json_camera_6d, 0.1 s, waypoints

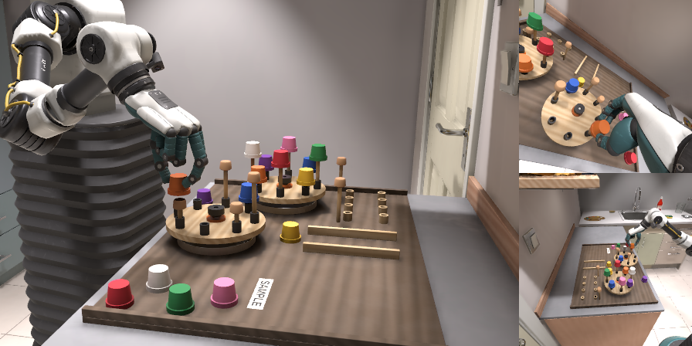R -127 5 811, 0 96 27, 93 10 -35, 23, tips 14 27 124, 24 65 125, 6 66 125, -10 42 59, -22 41 54. Base. Camera 350, 0 -96 -26
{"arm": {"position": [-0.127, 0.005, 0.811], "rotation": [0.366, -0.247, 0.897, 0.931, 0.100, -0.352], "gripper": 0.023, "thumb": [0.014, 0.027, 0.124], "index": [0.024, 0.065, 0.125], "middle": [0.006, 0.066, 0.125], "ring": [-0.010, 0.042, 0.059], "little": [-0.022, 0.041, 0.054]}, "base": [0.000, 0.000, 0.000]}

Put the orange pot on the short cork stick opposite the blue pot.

{"arm": {"position": [-0.127, 0.029, 0.816], "rotation": [0.366, -0.247, 0.897, 0.931, 0.099, -0.353], "gripper": 0.009, "thumb": [0.015, 0.033, 0.123], "index": [0.023, 0.063, 0.125], "middle": [0.006, 0.063, 0.125], "ring": [-0.010, 0.041, 0.060], "little": [-0.021, 0.040, 0.055]}, "base": [0.000, 0.000, 0.000]}
